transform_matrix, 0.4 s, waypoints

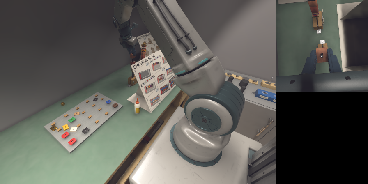R 597 -334 245, -1 -41 -91, -100 1 1, 22. Base. Camera 82 300 562, 46 -63 -62, -80 -60 1
matrix: -0.009 -1.000 -0.012 0.597 -0.914 0.013 -0.406 -0.334 0.406 0.007 -0.914 0.245; gripper: 0.022
base: 0.000 0.000 0.000

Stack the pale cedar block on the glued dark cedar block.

matrix: -0.009 -1.000 -0.010 0.596 -0.914 0.012 -0.406 -0.334 0.406 0.006 -0.914 0.218; gripper: 0.013
base: 0.000 0.000 0.001
